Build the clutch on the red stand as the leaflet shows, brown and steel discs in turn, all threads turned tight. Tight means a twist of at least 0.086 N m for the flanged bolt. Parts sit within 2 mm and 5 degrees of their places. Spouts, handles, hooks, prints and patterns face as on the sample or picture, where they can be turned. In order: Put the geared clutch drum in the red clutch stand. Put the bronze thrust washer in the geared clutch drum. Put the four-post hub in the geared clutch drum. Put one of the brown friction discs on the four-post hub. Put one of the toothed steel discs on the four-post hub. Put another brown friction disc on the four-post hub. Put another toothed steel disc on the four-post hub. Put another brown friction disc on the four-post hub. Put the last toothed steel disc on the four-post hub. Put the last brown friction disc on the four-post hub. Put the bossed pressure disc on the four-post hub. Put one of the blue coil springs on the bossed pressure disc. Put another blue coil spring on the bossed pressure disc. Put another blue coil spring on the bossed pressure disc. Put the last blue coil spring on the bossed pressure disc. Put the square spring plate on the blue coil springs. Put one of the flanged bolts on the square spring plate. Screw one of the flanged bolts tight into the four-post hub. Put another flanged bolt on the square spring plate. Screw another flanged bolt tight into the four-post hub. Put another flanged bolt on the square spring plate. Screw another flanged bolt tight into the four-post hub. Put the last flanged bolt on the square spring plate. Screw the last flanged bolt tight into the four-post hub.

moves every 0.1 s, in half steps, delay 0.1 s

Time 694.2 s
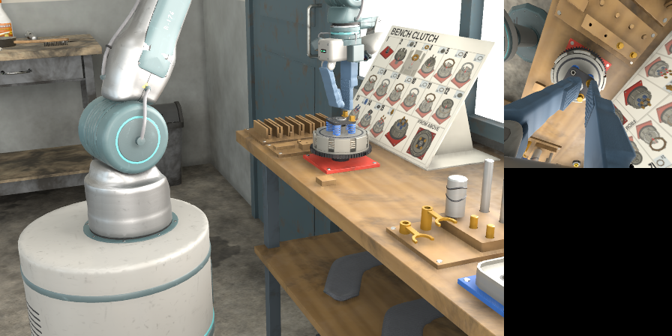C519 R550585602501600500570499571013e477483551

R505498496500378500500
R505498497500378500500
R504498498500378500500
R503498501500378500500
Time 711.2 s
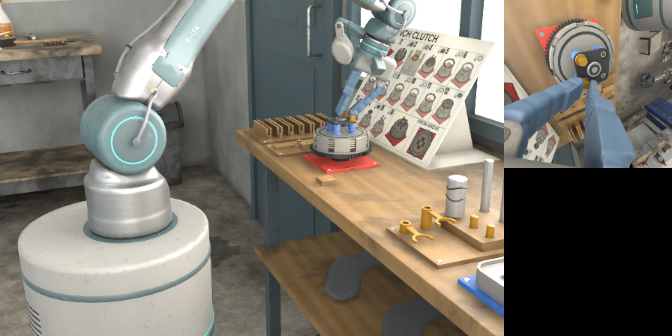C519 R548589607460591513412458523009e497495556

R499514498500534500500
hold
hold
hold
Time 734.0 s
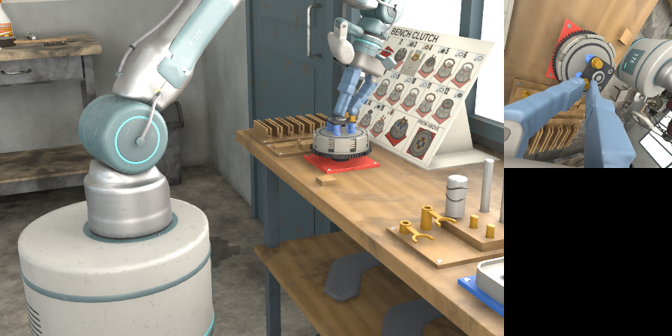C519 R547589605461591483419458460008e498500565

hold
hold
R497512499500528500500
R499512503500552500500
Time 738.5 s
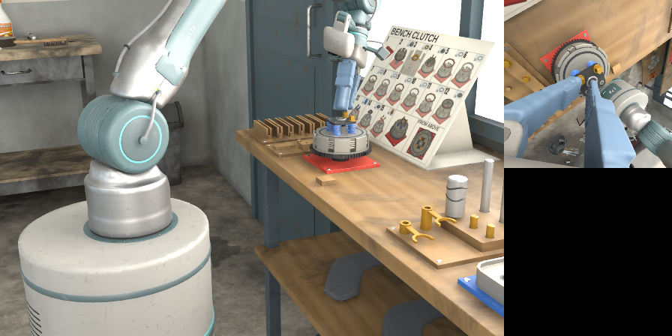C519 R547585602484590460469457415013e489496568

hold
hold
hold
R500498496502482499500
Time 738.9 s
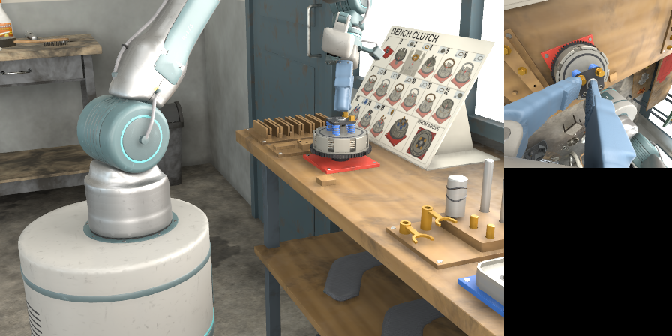C519 R547585602487590459477457413013e488496568

R502500495502464499500
R499506494499462498500
R500512496499472498500
R501514497500484500500
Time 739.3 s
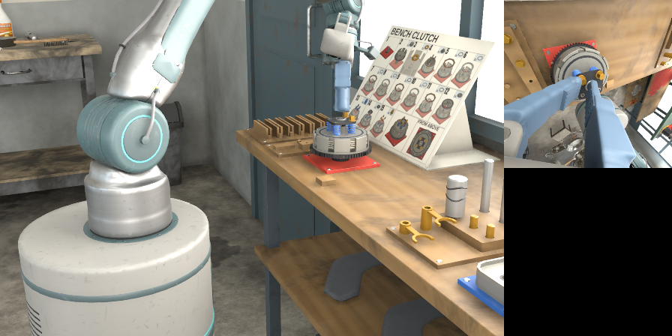C519 R547587601497590457495457410013e485493568

R499510498
R500506500
hold
hold
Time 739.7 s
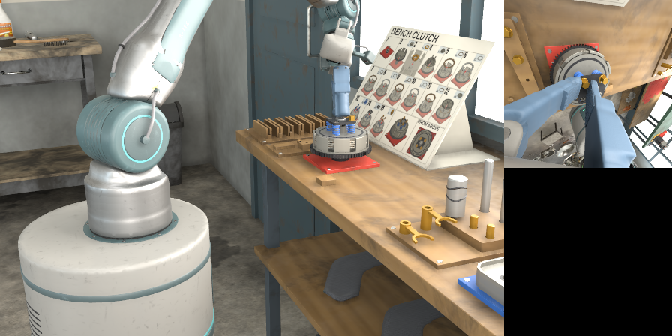C519 R548588601498590457500457410013e485494568

R498500496
R498500496502500499487
hold
hold
hold
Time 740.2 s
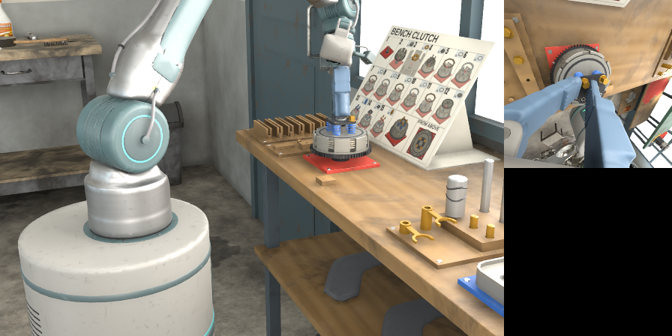C519 R548589601499591458500458409010e485493568

hold
R498500496
hold
hold
R496506497500518500500
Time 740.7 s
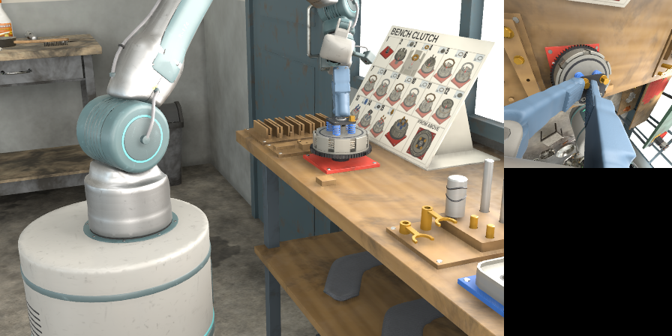C519 R548589601499591457500457409008e485493568

R496512500500538500500
R494512501501552502500
R494512501501558502500
R494512501503562501500
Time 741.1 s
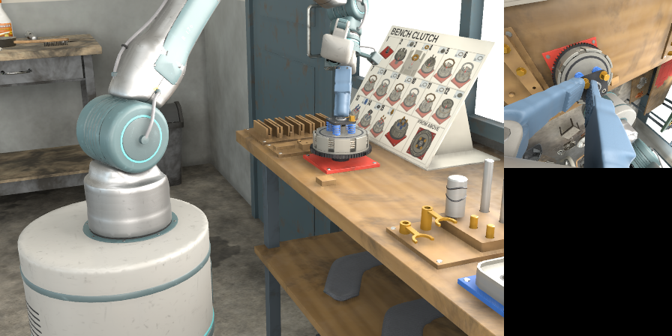C519 R547589602486590460471457414008e490497569

R494512501503562501500
R494512501501554502500
R496512500501540502500
R496512497500524500500
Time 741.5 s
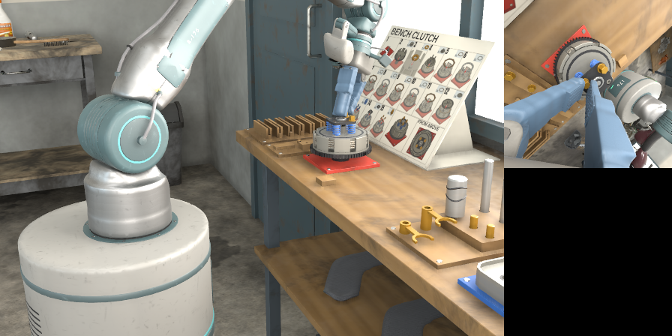C519 R547589603472590468443457430008e494500569

hold
hold
R495512498503526501500
R496512502503552501500
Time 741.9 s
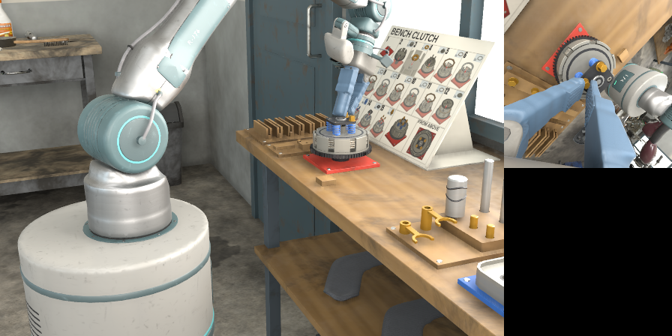C519 R547589604469590471436457436008e495500568

R496512502501560502500
R496512502500554500500
R497512499500534500500
R496512497
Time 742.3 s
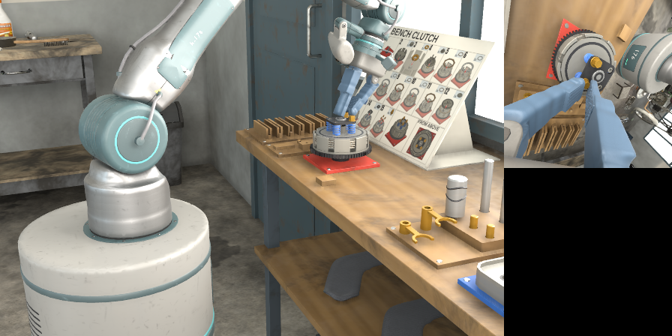C519 R547589605460590484418457462008e498500565

hold
hold
R497512499502526499500
R498512501502552499500
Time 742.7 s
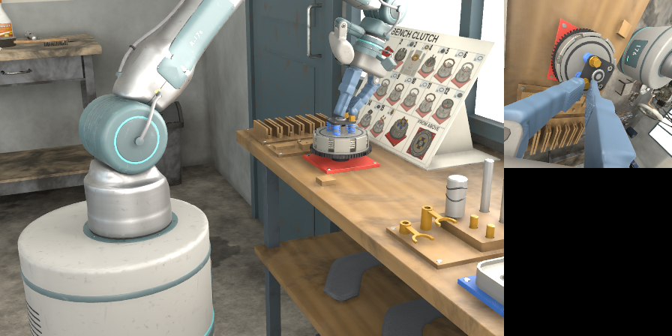C519 R547589605460590486416457468008e498500564

R499512503502562499500
R499512503500554500500
R498512501500534500500
hold
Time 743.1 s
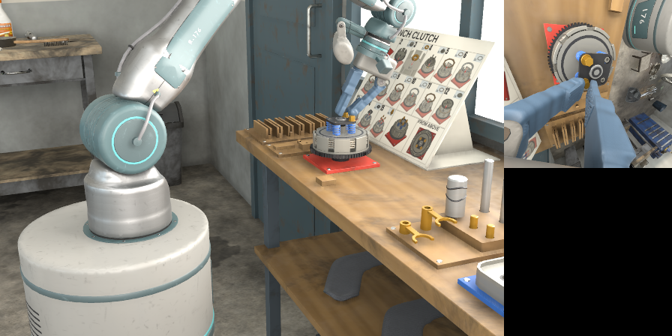C519 R548589606457590502410457499008e498498560

hold
R497510499499526498500
R501510502500552500500
R503510501502560499500
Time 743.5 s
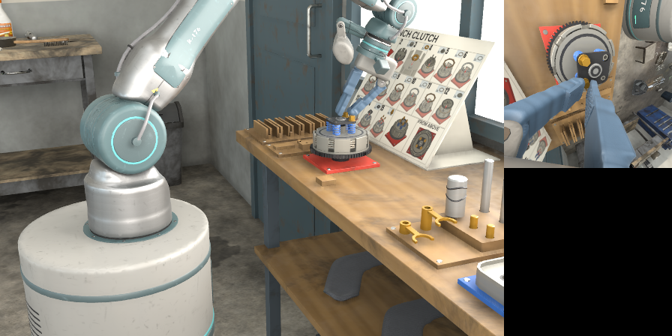C519 R548589606458591509411457515008e497496557

R502510499502554499500
R500512500499534498500
hold
R496512497498504501500
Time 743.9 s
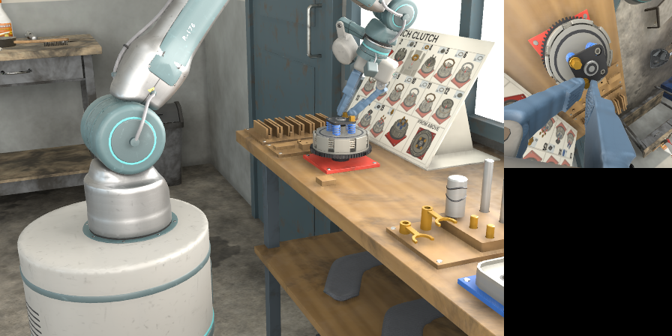C519 R549589607462591519417458536008e496494554

hold
R496510497500502500510
R496508497499502498505
R496506497
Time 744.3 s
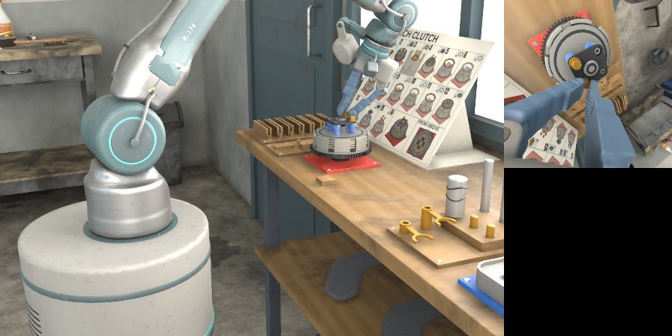C519 R549589607462590519417457536008e495494554

R496504497
R497500499500500500500
R497496499
R497490499
R497480499
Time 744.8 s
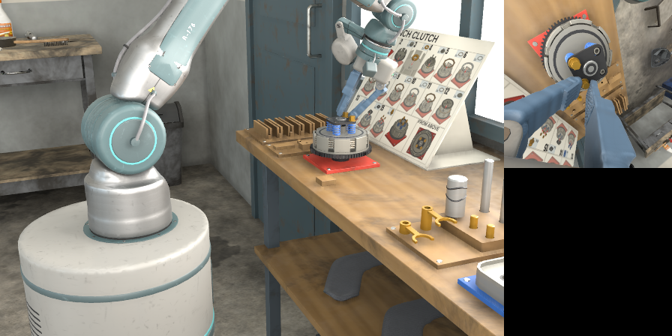C519 R549589607462591519417458537013e495493554

R496472497500498500500
R496476495500484500500
R496486495500466500500
R495496494500440500500
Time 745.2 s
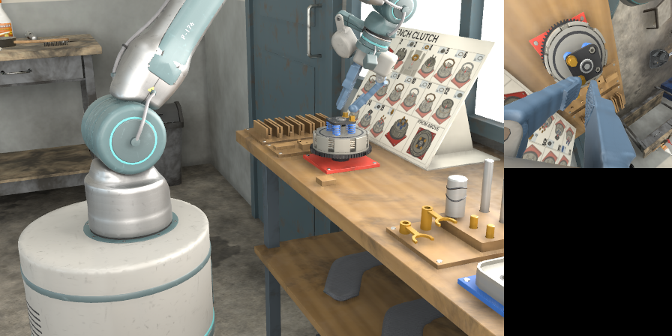C519 R548584606461591516415458530013e495493554

R493498490498416501500
R492500488498402501500
R492500488498398501500
R494500487498398501500
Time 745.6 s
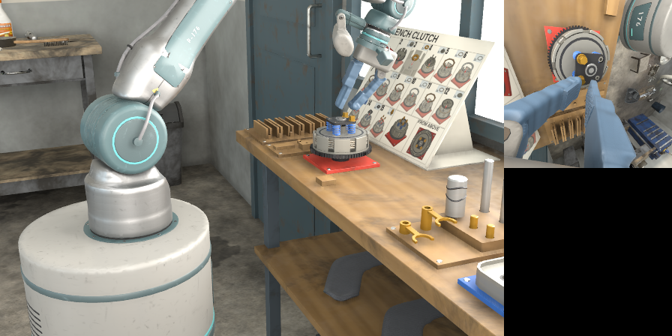C519 R547584604459591491412458477013e497498562

R497498488498398501500
R499500489498400501500
R500500491500406500500
R499500494500424500500
